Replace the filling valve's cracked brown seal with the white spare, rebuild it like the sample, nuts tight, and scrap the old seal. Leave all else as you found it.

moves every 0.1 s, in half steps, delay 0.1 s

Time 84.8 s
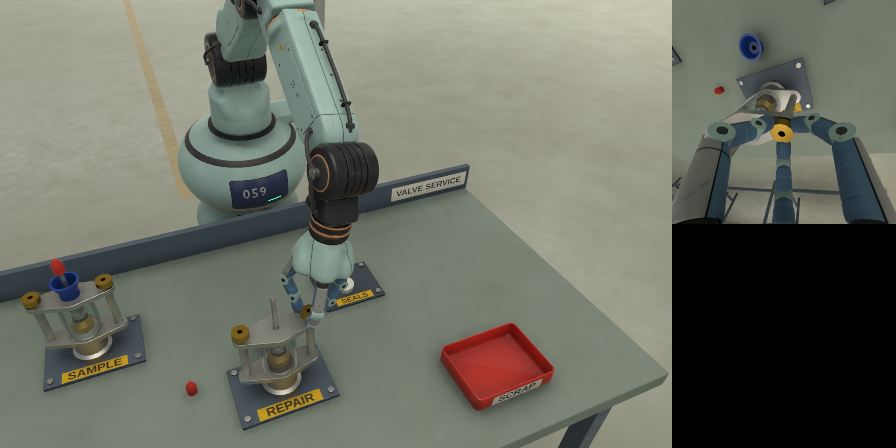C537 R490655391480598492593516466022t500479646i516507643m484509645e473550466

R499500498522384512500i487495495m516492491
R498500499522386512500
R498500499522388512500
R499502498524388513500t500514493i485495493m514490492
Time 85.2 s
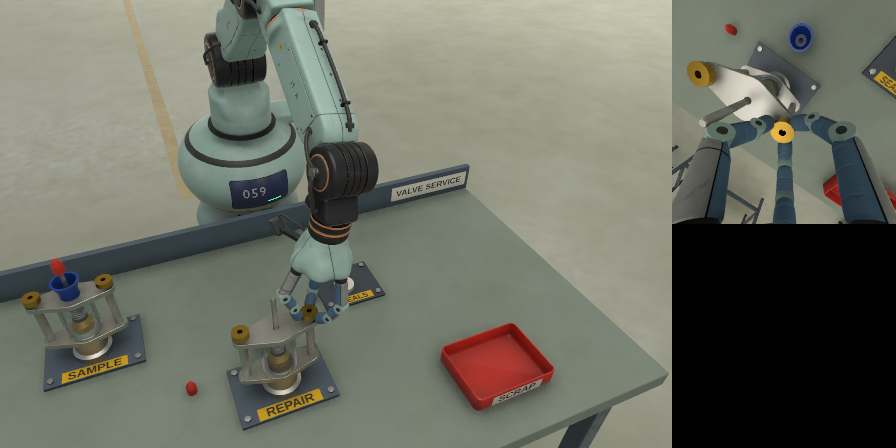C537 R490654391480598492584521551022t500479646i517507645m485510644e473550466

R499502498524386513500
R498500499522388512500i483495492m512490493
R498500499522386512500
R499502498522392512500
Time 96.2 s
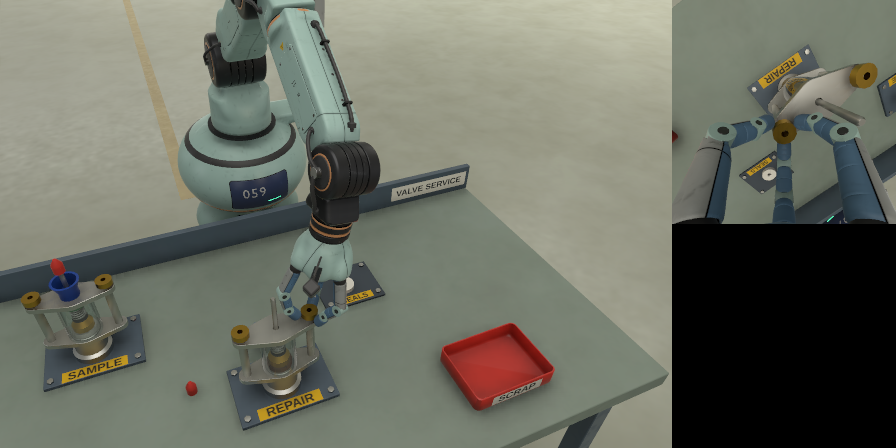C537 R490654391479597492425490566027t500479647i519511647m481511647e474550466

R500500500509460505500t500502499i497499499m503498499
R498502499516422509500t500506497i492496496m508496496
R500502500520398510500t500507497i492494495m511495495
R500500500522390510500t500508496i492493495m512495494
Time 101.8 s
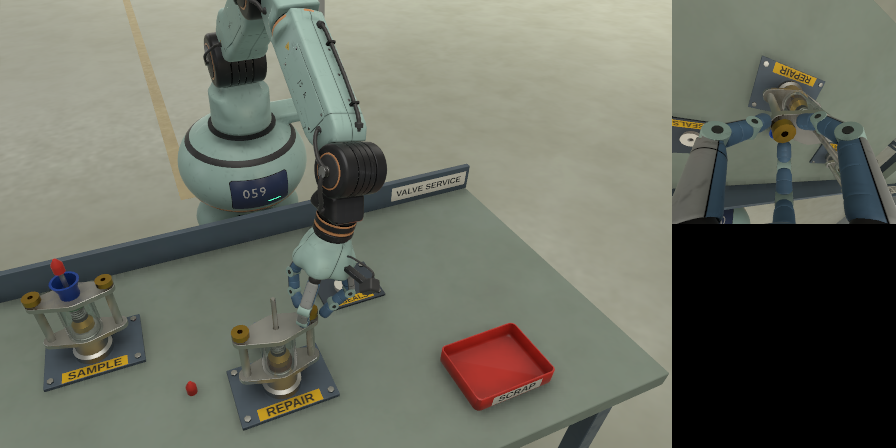C537 R490654391475596490404474489034t500475646i522513646m479512646e475550467

R500500500475612487500t500500501i500500501
R500500500477604485500t500505501i497498501m503498501
R500500500487564488500i492495500m504498500
R499500502496520493500t500506500i495497500m505497500
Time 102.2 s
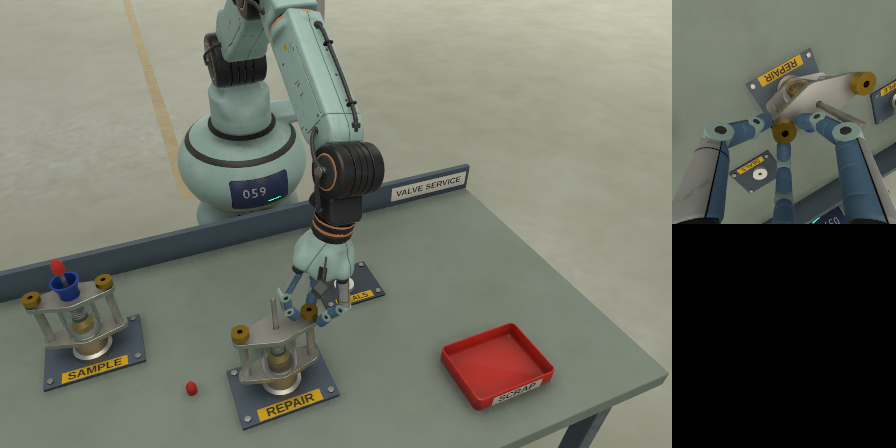C537 R490654391477597491423488563030t500478647i520512647m480511647e474550466

R500500500501498496500t500501500i495497500
R500500500504486499500t500505498i496498498m505497498
R500502500511452505500t500509496i491495495m509495495
R500502500516416509500t500512494i487492492m514493492
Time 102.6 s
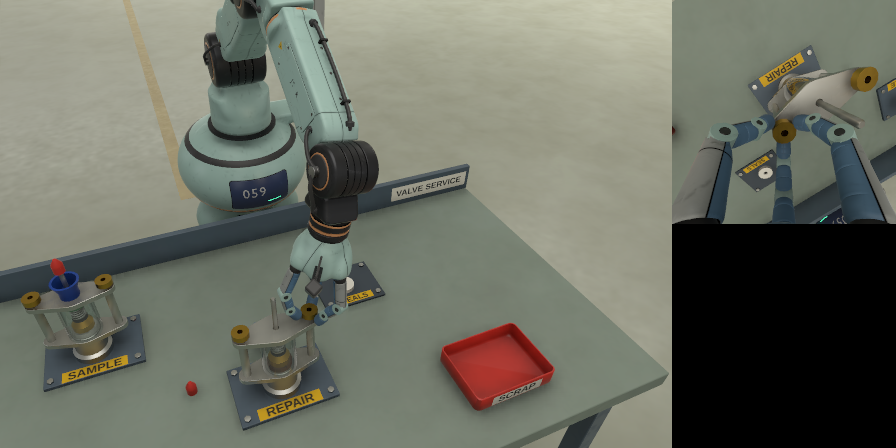C537 R490654391480598492419488558025t500479647i517510647m482509647e473549466

R500500500520398510500t500511495i488492493m513494493
R498498499524390511500t500509496i490492494m512494494
R498498499524388511500t500510496i489491494m513494494
R498498499524386511500t500509496i491491495m512495494
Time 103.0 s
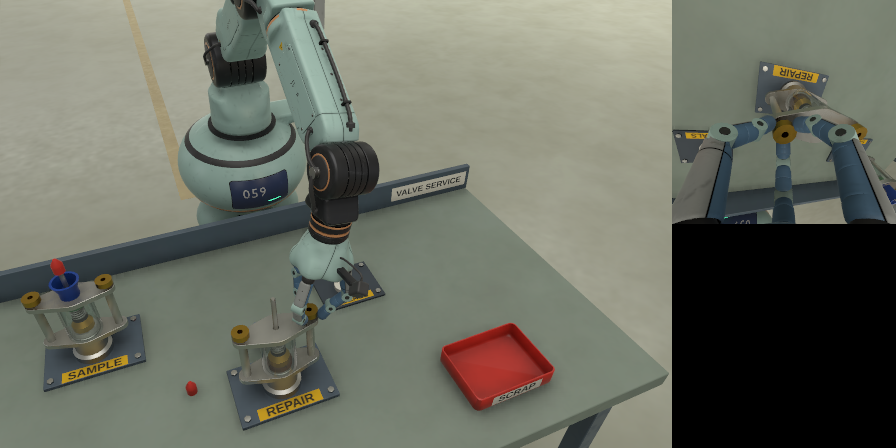C537 R490654391480598492404479483023t500481646i516511646m482509647e473550466

R500500500524386513500t500510496i490491494m514494493
R500500500522386512500
R498500499524386511500i491491495
R498500499524386511500
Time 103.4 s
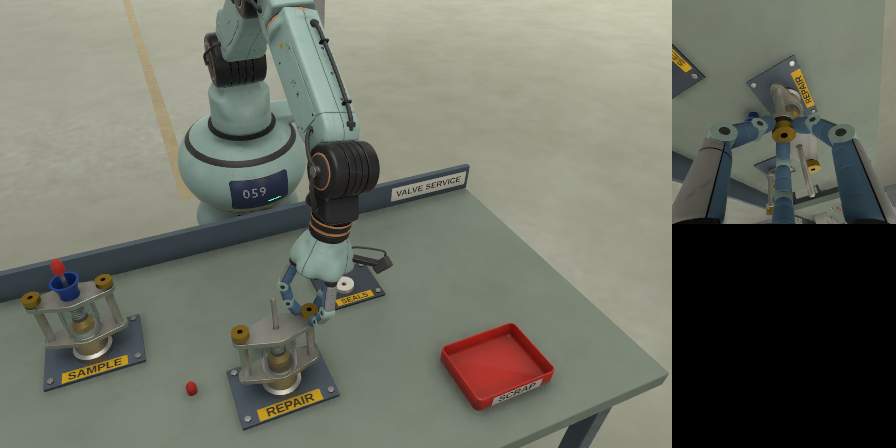C537 R490654391480598491453482414023t500480646i515511645m482509647e473549467

R501500498524388513500
R501500498524386513500i493491497m515495493
R500500500524386513500
R498500499524386513500
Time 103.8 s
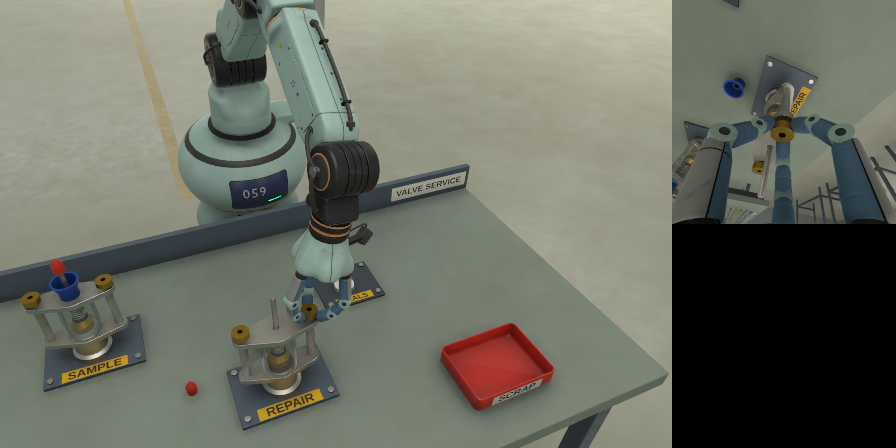C537 R490654391480598492535499406023t500479647i515509645m482509647e473550466

R500500500524388513500
R500500500524388511500i491494496m512494493
R500502500524384511500
R500502500522386512500t500512494i491495496m511493494
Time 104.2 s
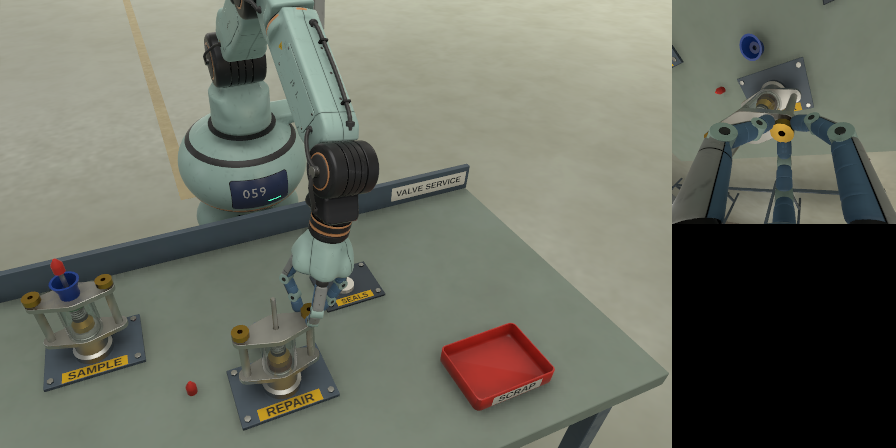C537 R490654391480598492593516466023t500479647i517507645m484510646e473550466

R500500500522386512500
R500500500524386513500
R498500499524386513500
R498500499522386512500m509493496
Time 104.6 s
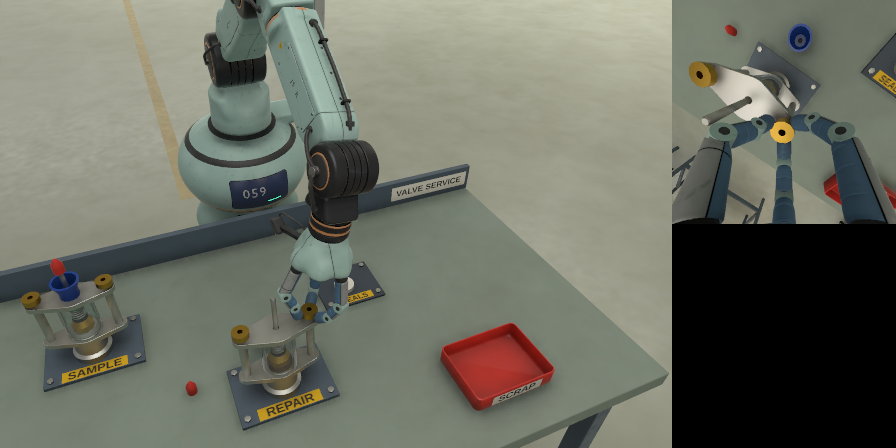C537 R490654391480598492584521550023t500479647i517508645m485509645e473549466

R498500499522386512500
R498500499524384513500t500512495i489495496
R498502499524386513500
R498502499522394512500
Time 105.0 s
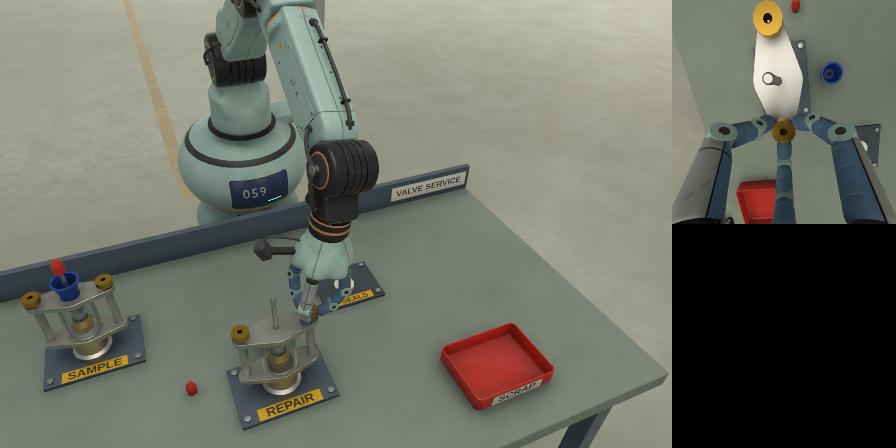C537 R490654392480598492515511598023t500480647i518509647m485509645e473549467

R500502500512434508500i488493494m508492496
hold
hold
R500502500500500500500
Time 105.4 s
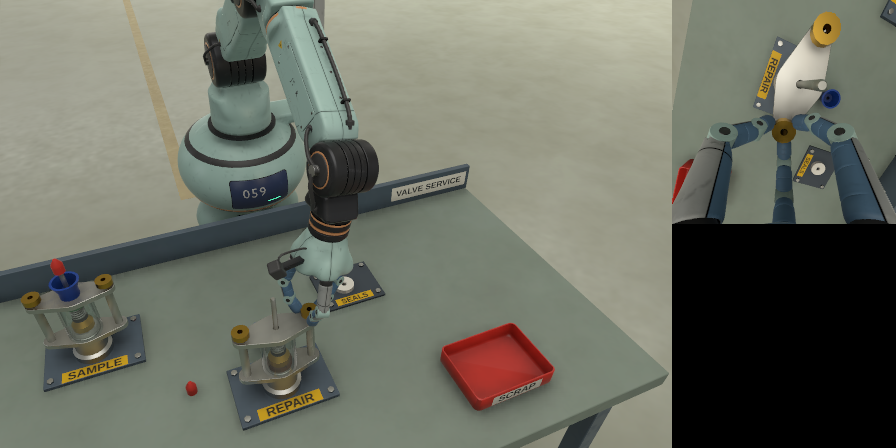C537 R490654392480598492475503597023t500480647i517509647m484509645e473549467

hold
hold
R500502500498502506500t500509496i491495495m506494497
R502502501494510509500t500503499i497498499m502498500
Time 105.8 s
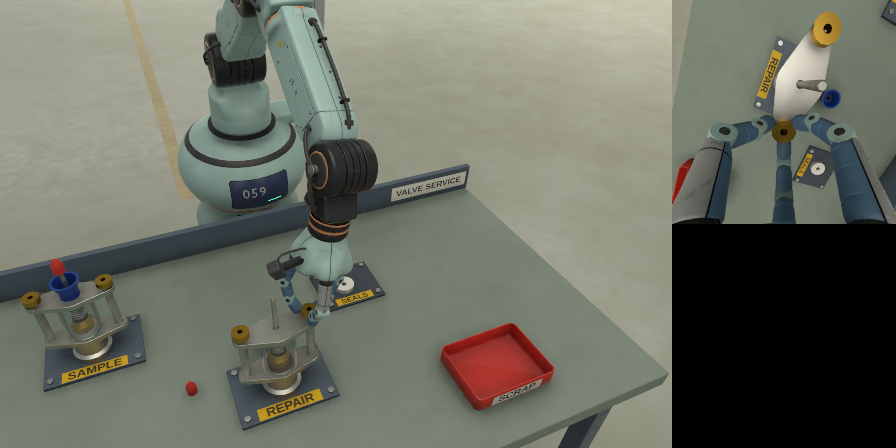C537 R490653392480598492475503597023t500480647i517509647m484509645e473549467

R502504501487546503500t500499500i501501500m499500500
R500504500479586494500t500497500i503502500m497501500
R500502500474606489500t500495500i504503500m496502500
R501500498474608489500t500493499i506504499m493504500
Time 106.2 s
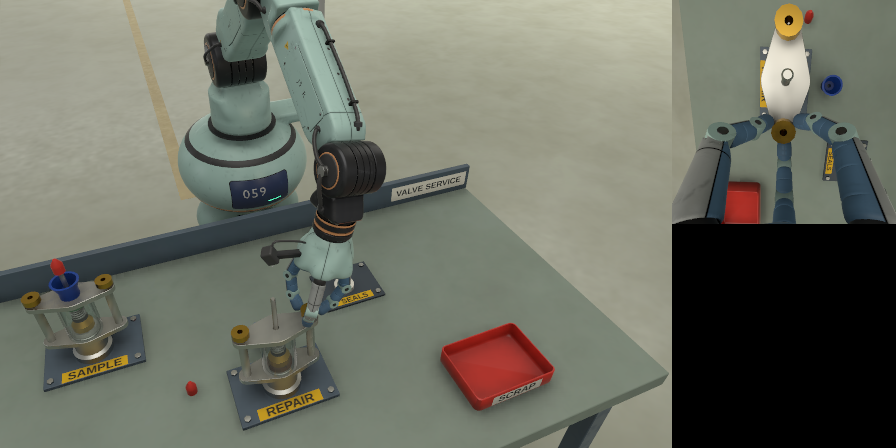C537 R490654392476597490518514597028t500477647i519510647m482511645e475550467

R501500498474606489500t500495500m494503501
R502500501474606489500t500498500i502502500m497502501
R502500501474606489500m499500501
R500500500472606488500
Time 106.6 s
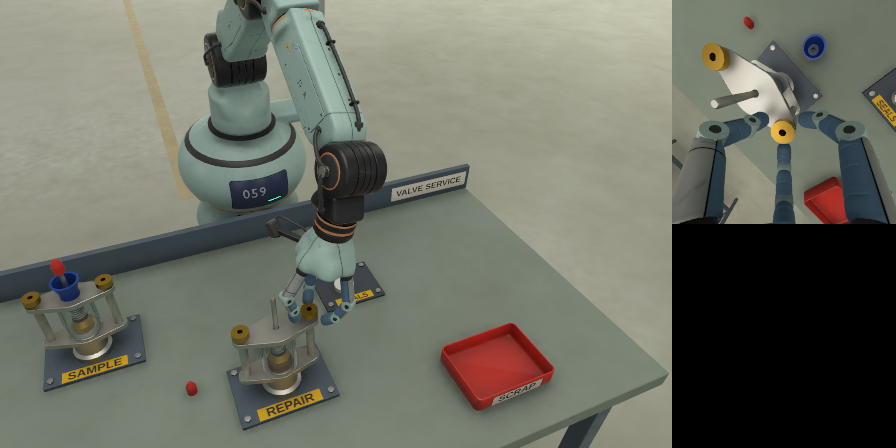C537 R490654391476597490583526550040t500472647i524514647m476514646e475550467

R499500498472606488500
R501500498475608487500
R500500500475608487500
R498500499472608488500
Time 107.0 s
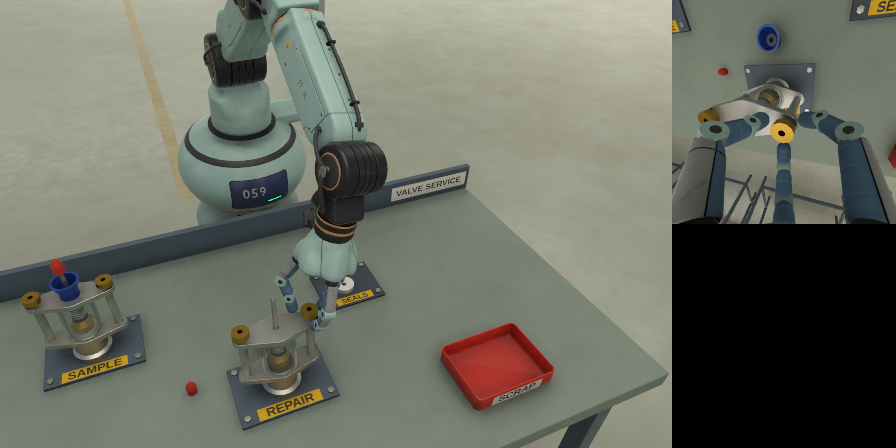C537 R490654391476597490593520470040t500472647i524514647m476514647e475550467

R498500499474606489500
R500500500475608487500
R500500500475606487500
R498500499472606488500
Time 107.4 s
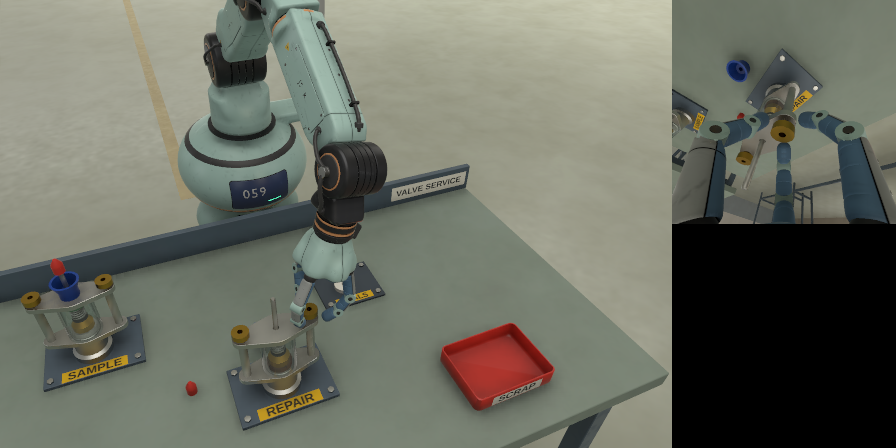C537 R490654391476597490543502410040t500472647i524514647m476514647e475550467

R498500499472606488500
R500500500474606489500t500501500i498499499
R500500500475606487500t500504499i494497498m505498499
R500500500473606486500t500503500i498499500m502499500
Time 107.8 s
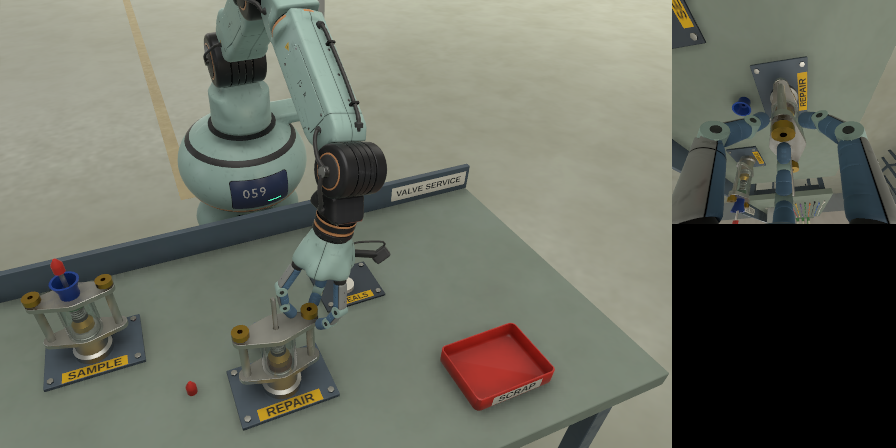C537 R490654391475596490464482408038t500473647i523513647m476514646e475550467

R499498502474606489500t500504499i496497499m504498499
R499500502474608489500t500500501i501501500m500500501
R500500500475608487500t500499500i501501500
R498500499477598485500t500504501i497498501m503498501
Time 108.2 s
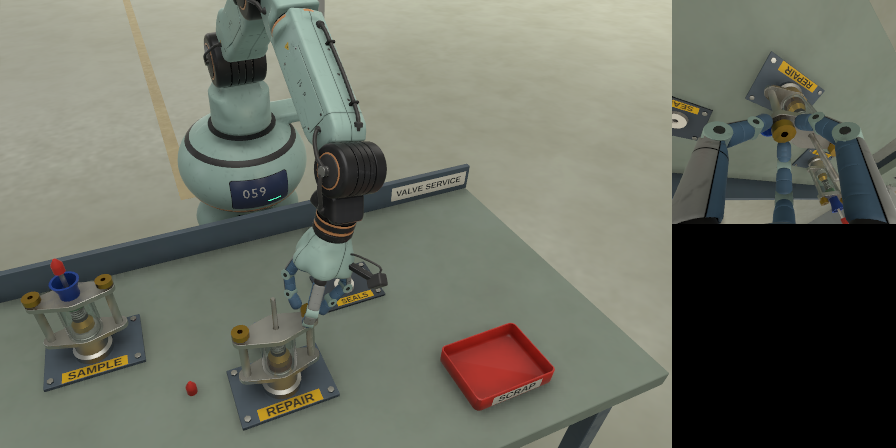C537 R490654391476597490410474466032t500476647i520512646m479512646e475550467

R498500499487562488500t500505500i497498501m505497500
R500500500498520491500t500505500i496498500
R500500500501498496500t500500499i495497500m505497500
R500500500504486501500t500504498i497498498m504498498
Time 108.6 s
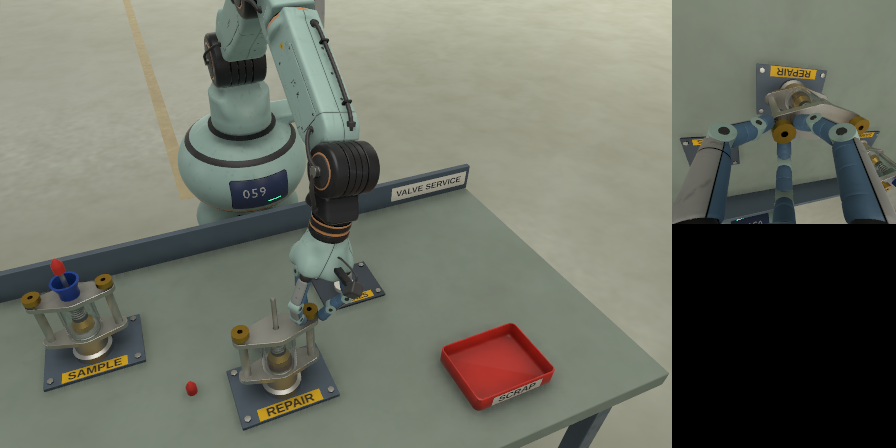C537 R490654391480598492402480504026t500479647i518511647m482511647e473550466

R500500500511452505500t500508497i493495496m508495496
R500500500517416507500t500512496i489493494m512493493
R500498500520398510500t500508497i492495496m509495495
R500498500522392510500t500508497i492494496m510495495
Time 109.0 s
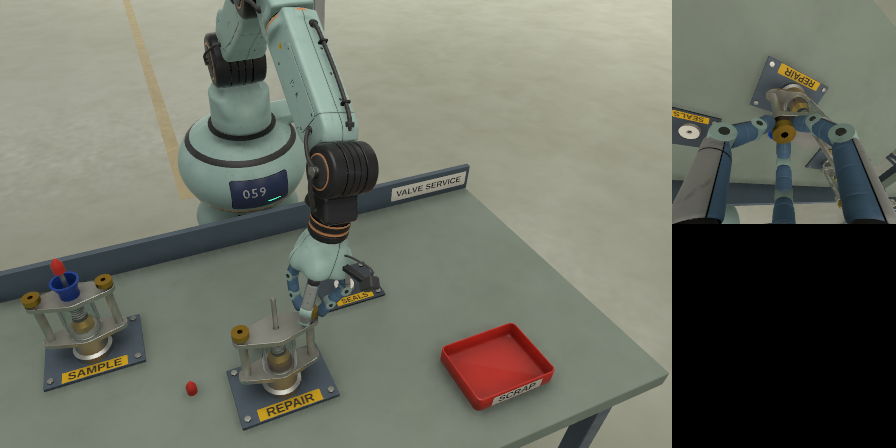C537 R490654391480598492411478460024t500480647i516510646m483509647e473549466

R501498498522392510500t500509496i491493495m512494494
R500498500522396510500t500510496i491492495m514494493
R500498500522394512500t500509497i493493497m513495494
R500498500522394510500t500508497i494494498m512496495
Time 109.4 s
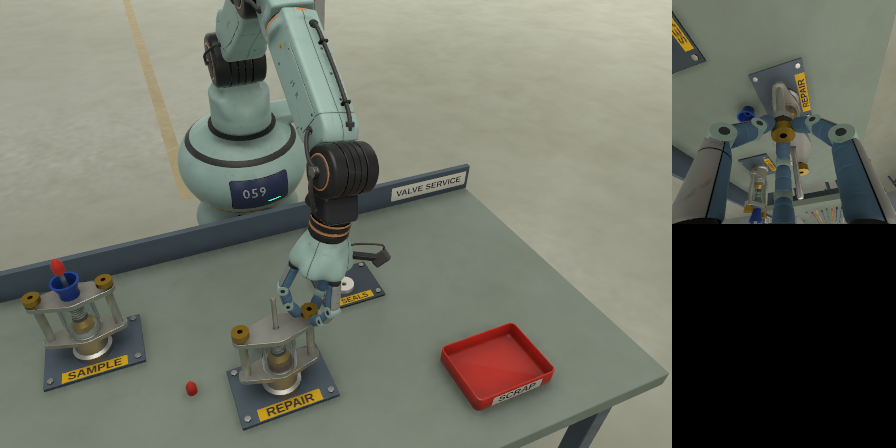C537 R490654391480598492469486406023t500480647i515510645m482509647e473550466

R500498500522394510500i495495498m511496495
R500500500522396512500t500509496i494494497m512495494
R500500500522394512500i495495498m510495495
R500500500522394510500i494494498m512495494
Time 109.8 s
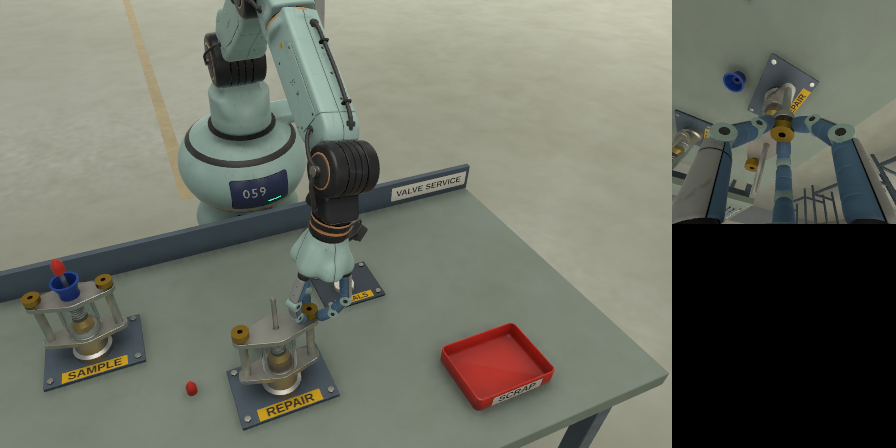C537 R490654391480598491546502411023t500479647i515509645m483509647e473549466

R498500499522396510500t500511495i493494497m513494493
R498500499522396512500t500510496i494494498m511495495
R500502500522394512500t500509496i494495498m510496495
R499502502522394512500t500509496i492494496m510494495
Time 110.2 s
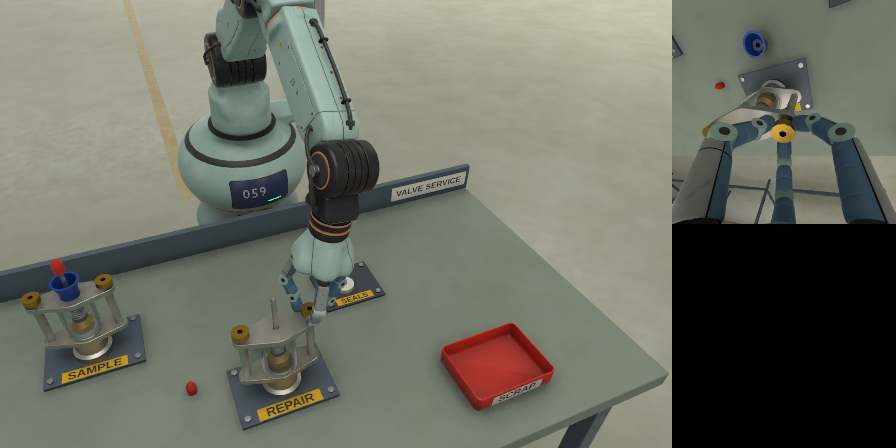C537 R490653391480598492594517472023t500480647i517509646m484510646e473549466

R499502502522396510500t500510496i489493495m511492494
R499502502522394510500i488492494
R498502501522394510500
R498502501522394510500i489493494
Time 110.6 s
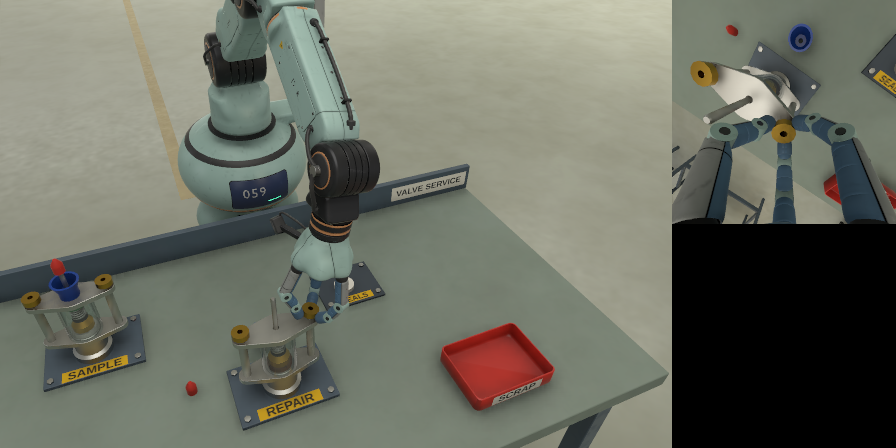C537 R490654391480598492584521549023t500480647i517509646m484510646e473549467

R498502501522394510500
R498502501521402508500
R496502499516430496500
R494502498513462481500
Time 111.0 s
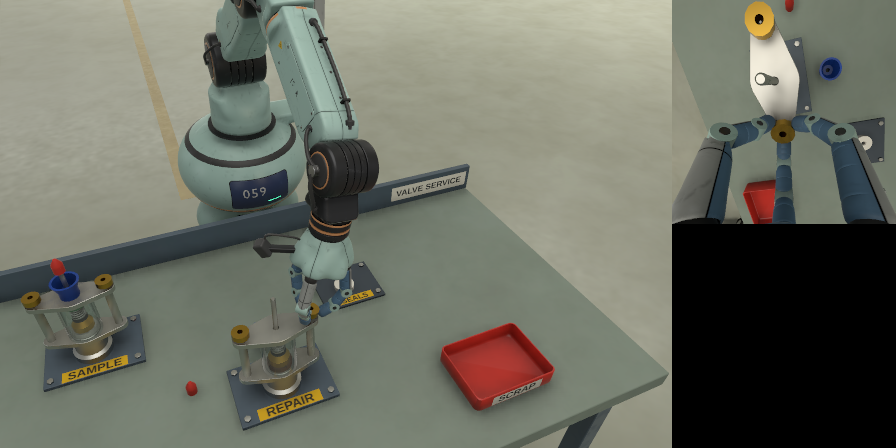C537 R490654392481598493527512596023t500480647i516509646m484509646e473549467

R492500498513476475500
R494500498513480475500
R496496499508474486500
R498492499502468494500
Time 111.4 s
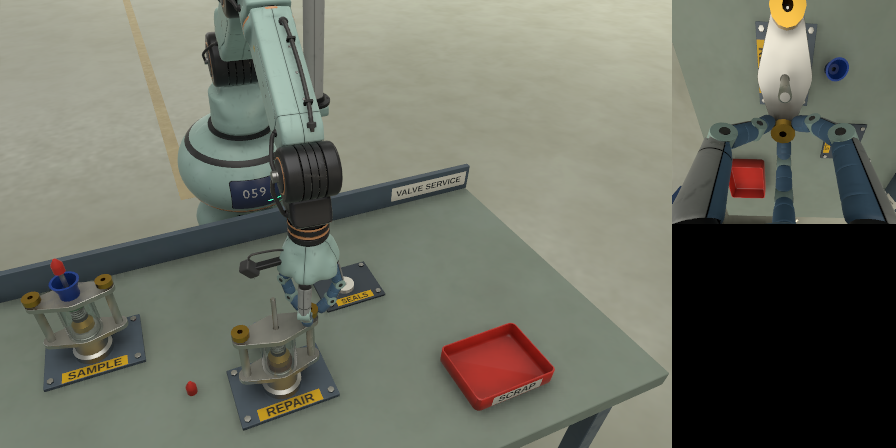C537 R489654392499600500508500600023t500480647i516509646m484509646e468549465

R500492500501478498500i492494496m511493495
R500496500500492500500t500509496i493495497m509494496
Rt500508496i494496497m508494496
hold
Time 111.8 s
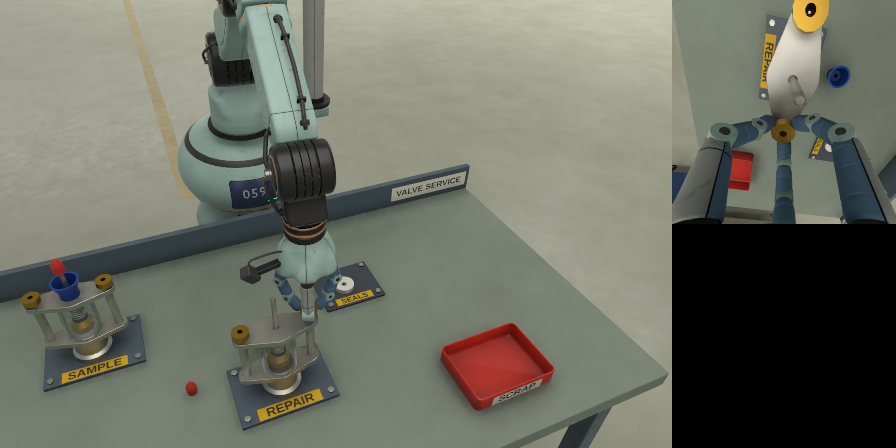C537 R489653391500600500495500600023t500480647i517509646m483510646e467549465

R500498500t500508497i493495497
R500492500
R500486500
R500482500
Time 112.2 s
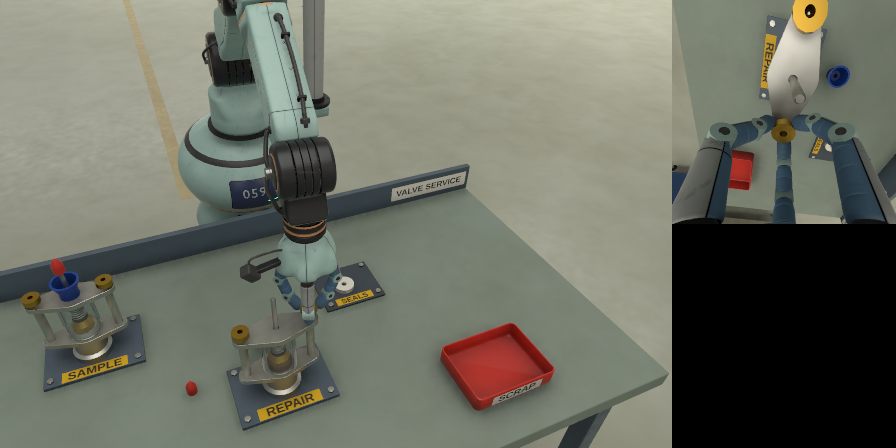C537 R489651391500600500495500600023t500480647i517509646m483510646e467548465

R504484501
R522488510
R544494520500504500500
R557504534500528500500
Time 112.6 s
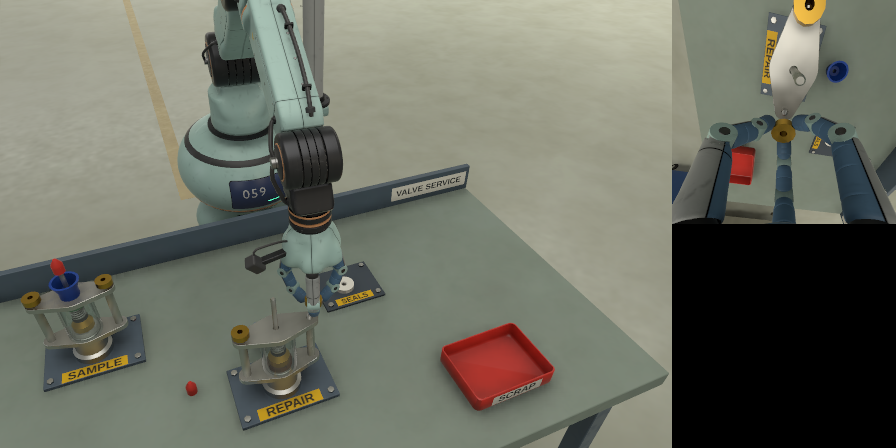C537 R493648393500600500495500600023t500480647i517509646m483510646e468547466

R560516545501556498500
R550538547501578498500i491495496
R538558543501590498500t500510496i490495496m510493495
R533570540501596498500t500511495i489494495m511492494
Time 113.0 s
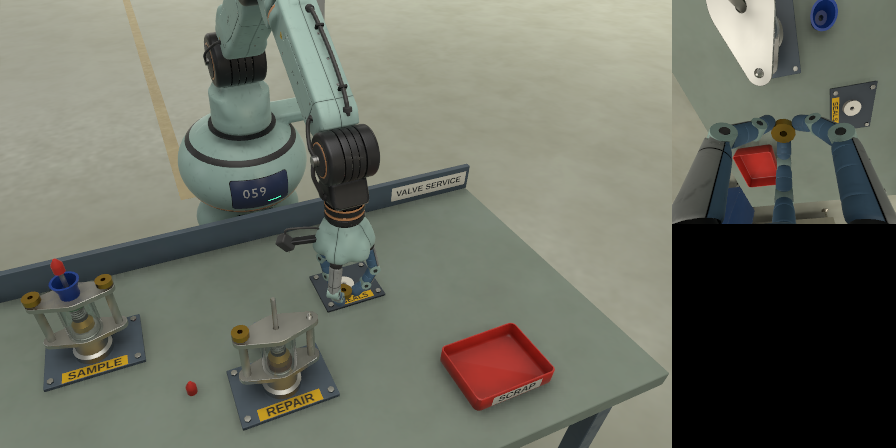C537 R504654402500600500540500592023t500480647i517509646m483510646e473545470

R531572538501598498500m512492494
R529572537502596499500
R529574537502598499500
R527574532500596500500
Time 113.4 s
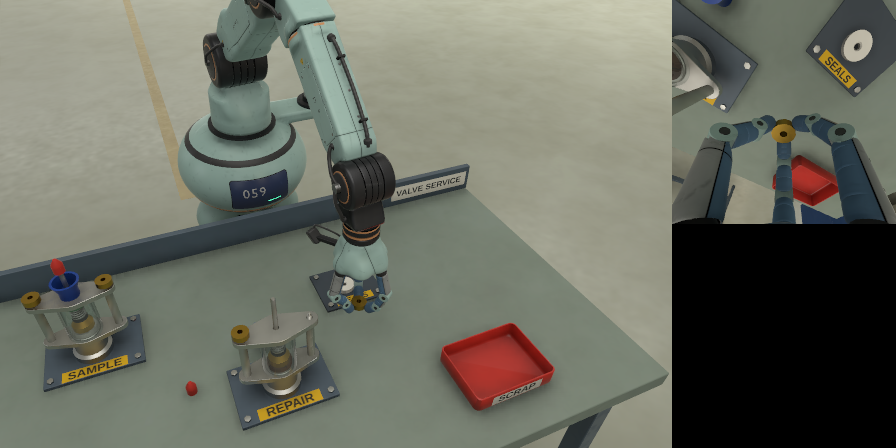C537 R511670410500600500591500542023t500480646i517510646m483510646e479550469

R522576527500594500500
R514570516501586498500
R506560508501570498500
R503540505500540500500
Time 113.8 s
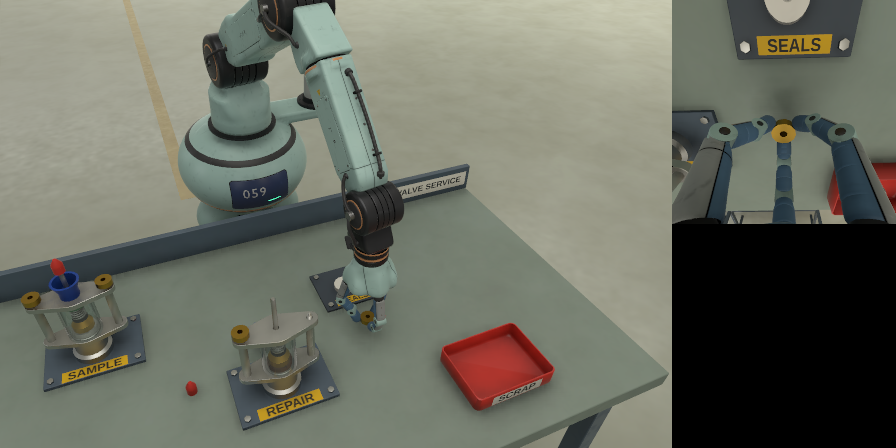C537 R515686415500600500597500477023t500480646i517510646m483510646e484558466

R501522502
R500514500t500509496i491494495m510493495
R499514498t500506498i494496498m506496498
Rt500502499i498499499m502498499
